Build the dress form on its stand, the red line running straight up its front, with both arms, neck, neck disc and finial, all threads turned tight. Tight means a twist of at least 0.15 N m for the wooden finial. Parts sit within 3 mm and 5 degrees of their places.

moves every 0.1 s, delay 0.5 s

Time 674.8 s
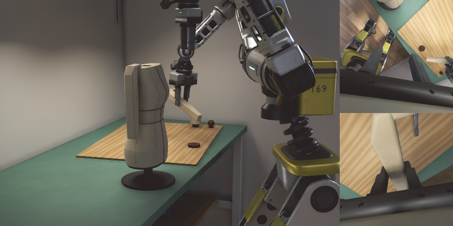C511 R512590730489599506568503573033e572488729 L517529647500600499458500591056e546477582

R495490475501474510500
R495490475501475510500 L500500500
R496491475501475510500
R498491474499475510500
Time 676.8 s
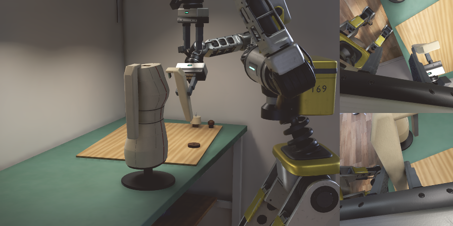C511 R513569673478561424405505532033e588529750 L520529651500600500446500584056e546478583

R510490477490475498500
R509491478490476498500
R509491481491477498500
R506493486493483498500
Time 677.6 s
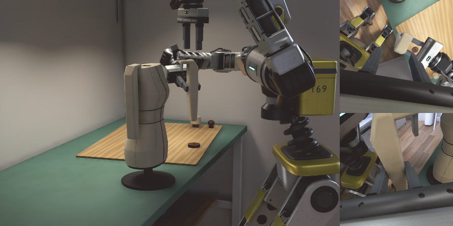C511 R521561652543534417411504455033e550552746 L520529651500600500446500584056e546478583

hold
L500501500
L500505500
L500510500
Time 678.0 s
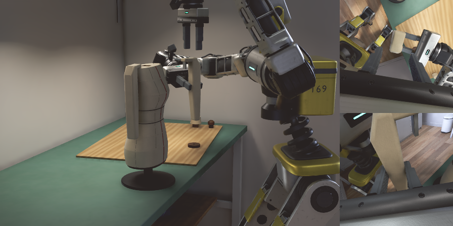C511 R522560650552531420416502446033e545554743 L520529651500600500446500584056e546478583

L500515500499500501500
L500519499
L500520500
L500518500
L500514500
L500510500
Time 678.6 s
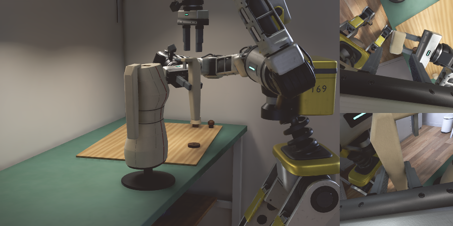C511 R522560650551531420416502447033e545554743 L520532651500600500446500584056e545478583

L500506500
L500503500
hold
hold
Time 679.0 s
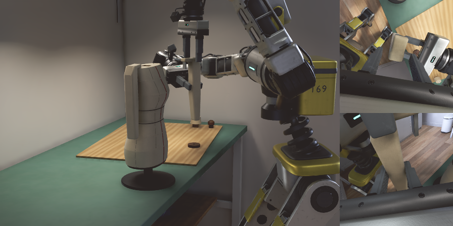C511 R522560650551531420415502447033e545554743 L520540650500600499446501584056e544479583

L500500500500500500460
L500500500500500500460
L500500500500500500460
L500500500500500500490
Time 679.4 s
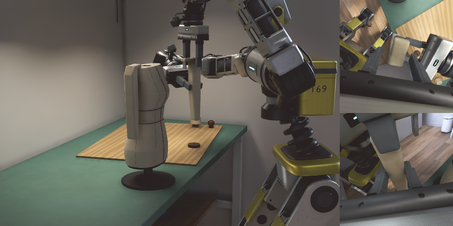C511 R522560650551531420415502447033e545554743 L520542650499600499446500584056e543479583

L500500500500500500490
L500500500500500500490
hold
hold
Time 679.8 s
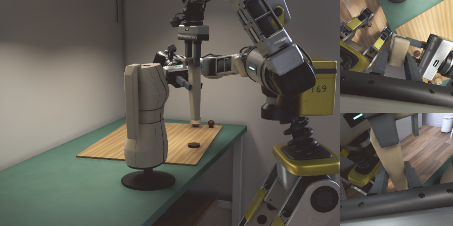C511 R522560650551531420415502447033e545554743 L520542650500600499446501584029e543479583

hold
hold
R500500500500500500523
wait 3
R499499501
R498499503
R495497508
R489494517
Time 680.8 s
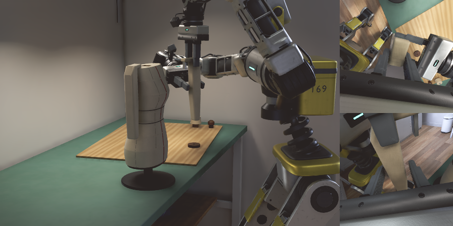C511 R522560650551531420415502447056e545554743 L520542650500600499446501584029e543479583

R485493524502498501500e499492501
R484495526504495504500
R488501521508490509500 L499497499500497500500
R494511514513485514500 L497491498500494500500
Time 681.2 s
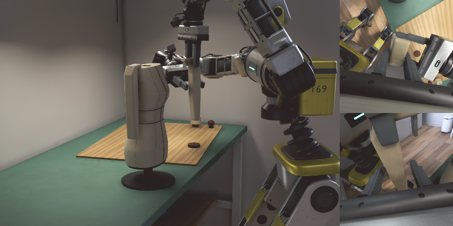C511 R521559652551531420416502447056e545554744 L520542650500600499446501584029e543479583

R499517508516482517500 L491484495500488500500
R500519506516480519500 L483479492501481500500
R499519506516479519500 L474482488501476500500
R498518506516480520500 L466490483500473500500
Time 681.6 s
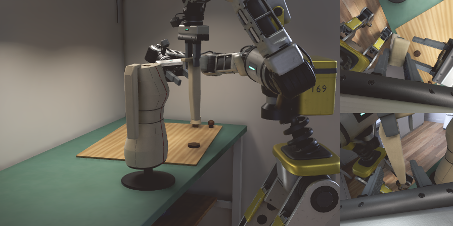C511 R515557661554537424418501442056e544552744 L520542650500600499446501584029e543479583

R497518506513480522500e488485492 L462497481500475500500e485508494
R496517506510480523500e494478497 L461500480500480500500
R495516505507480524500e499479500 L466502483500486500500
R495516504505480524500e502485502 L476502488500493501500
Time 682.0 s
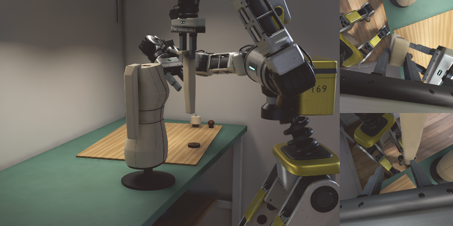C511 R514565665557570457441498419056e532550736 L512534647500600500425500566029e544478582

R495516504505480524500e503491503 L487502494500498501500
R494515503504481523500 L495501497
R495511502503484519500
R497507501502489513500
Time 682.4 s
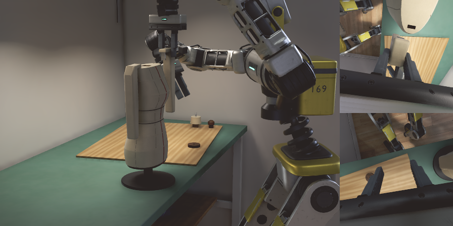C511 R513573668537592486470497405056e529543734 L496534639501600500408501540029e538482580

R498504500501494508500
hold
hold
hold
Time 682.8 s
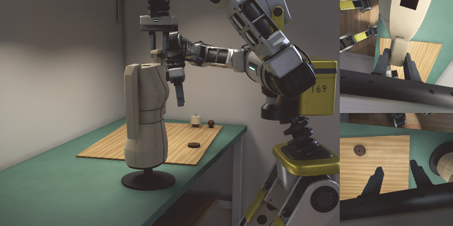C511 R510579669507600498499498400056e531541736 L492534637500600500407500538029e536483580

L501500501
L501502501
L501504501500501500500
L501505501
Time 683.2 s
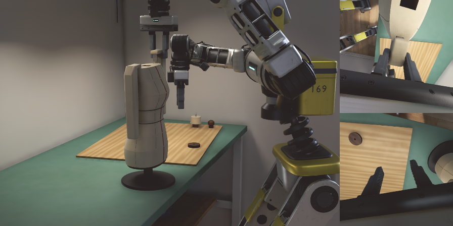C511 R510580669500600499504500400056e531541736 L492534637500600500407500538029e536483580

L500504500
L499502499
hold
L501501499
L502501500
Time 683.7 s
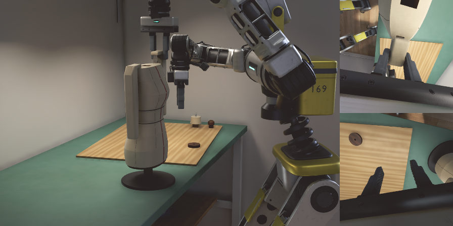C511 R510580669500600499504499400056e531541736 L493536637500600500408500539029e536483580

L501500502
L500501502
L499501501
L499502500
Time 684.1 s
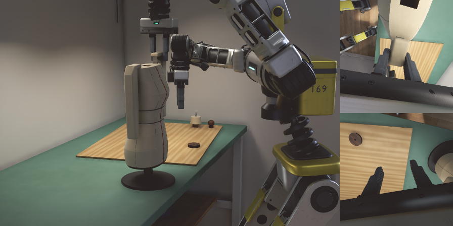C511 R510580669500600499504499400056e531541736 L493537637500600500408500539029e536483579

L500504500
L500506500
L500506500
L500505500
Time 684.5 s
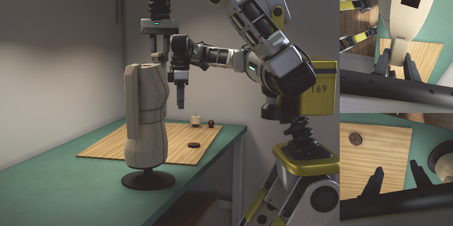C511 R510580669500600499504500400056e531541736 L493537637500600500408500539029e536483580

L500505500
L500505500
L500506500
L500505500
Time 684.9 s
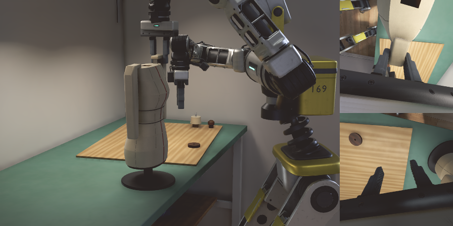C511 R510580669500600499504499400056e531541736 L493539637500600500408500539029e536484579

L500503500
hold
L500503500
hold
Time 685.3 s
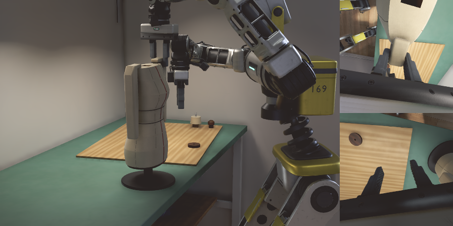C511 R510580669500600499504499400056e531541736 L493542637500600500408500539029e535484579

hold
L500500500
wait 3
L500501500500500500523
hold
L500502500
hold
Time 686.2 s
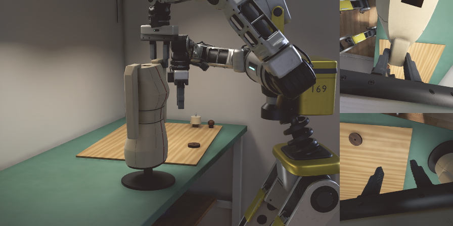C511 R510580669500600499504499400056e531542736 L493542637500600500408500539029e535484579

hold
L500499500
L500498500
L500497500
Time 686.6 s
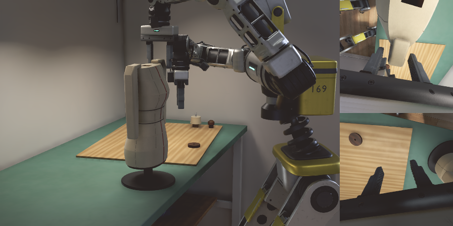C511 R510580669500600499504499400056e531541736 L493542637500600500408500539052e535484579

L500494500
L500488500
L500482500
L500478500
L500479500
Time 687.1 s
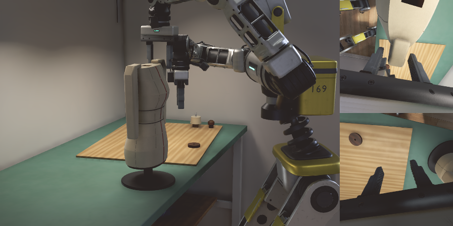C511 R510580669500600499504499400056e531541736 L493542637500600500408500539052e535484579

L500485500
L500491500
hold
L500499501
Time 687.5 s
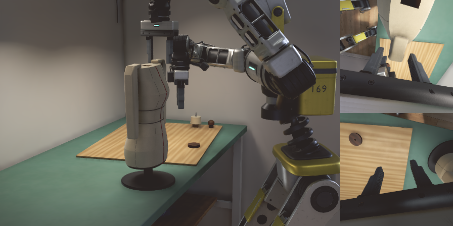C511 R510580669500600499504499400056e531541736 L493536637500600500408500539052e536483580

hold
hold
R500499500 L500499499
R500493500e499493499 L500494499e501493500
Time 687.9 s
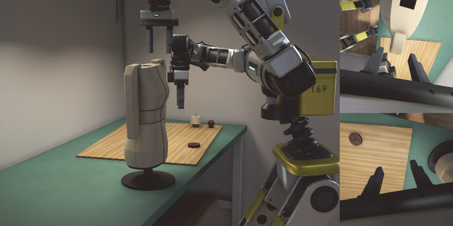C511 R510580669500600499504499400056e531541736 L493530637500600500408500539052e537483581

R500485500e499485499 L500485500e501485501
R500478500e499480499 L500478500e500480501
R500475500e499477499 L500475500e500479501
R500477500e499478499 L500477500e500480501
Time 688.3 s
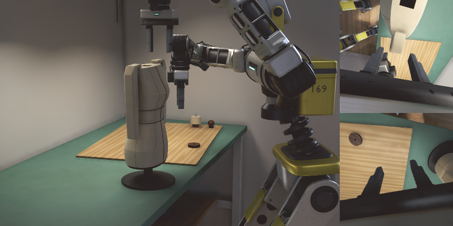C511 R510580669500600499504499400056e531541736 L493530637500600500408500539052e537483581

R500481500e499480500 L500480500e500481500
R500482500e499481500 L500481500e500481500
R500483500e500482500 L500483500e500481500
R500488500e500484500 L500489500e499481499
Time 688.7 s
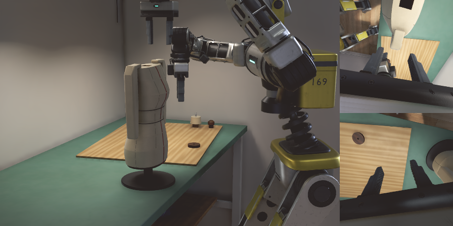C511 R510571669500600500504500400056e531533736 L493521637500600500408500539052e537475581

L500496500
hold
hold
hold
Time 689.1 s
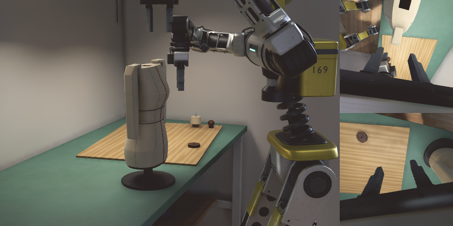C511 R510563669500600500504500400056e531525736 L493512637500600500408500539052e537467581

hold
R500502507501502501510 L501501496500505500500
R500506516501505502500 L503503491500511500500
R500511530500508503500 L506505483500519500500
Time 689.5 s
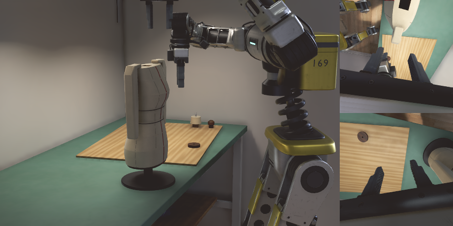C511 R510562669500600499504499400056e531523736 L493511637500600500408500539052e537464581

R500515541500511505500 L508507476500527500500
R501517547501513506500 L509509473500532500500
R501518550501513505500 L509510471500533500500
R503518551501513505500 L509509470500533499500
R505518550501514506500 L509509470499534499500
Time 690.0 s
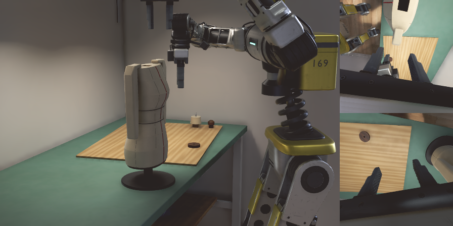C511 R510564674498600500499500400066e539524742 L494512634500600500413500549052e537463575

R509519549502514506500 L509510471499534500500
R513520548503513505500 L509510471500533500500e501508467
R517519547504513505500e548489496 L509509471500533500500e502509467
R519519546504514504500 L509509471500534500500e502512467
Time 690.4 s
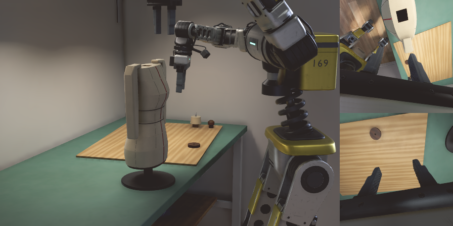C511 R510571695490600502480500402066e564523751 L498516622500600500446499584052e536464559

R519520546504514504500 L509510471500534499500
R520520547504514505500 L509510471499534499500
R520520547504513505500 L509509471500534500500
R520520547504513504500 L509509471500533500500
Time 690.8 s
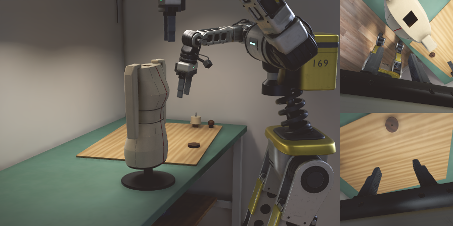C511 R515580717483598508460501408066e587518751 L501521609500600500494500600052e536467544

R520519546504514504500e518498492 L509510471500533500500
R519519546504514505500 L509510471499534500500e510518473
R520520547504513505500 L509510471499534500500e511517474
R520520546504513504500 L509510473500534500500e511519476
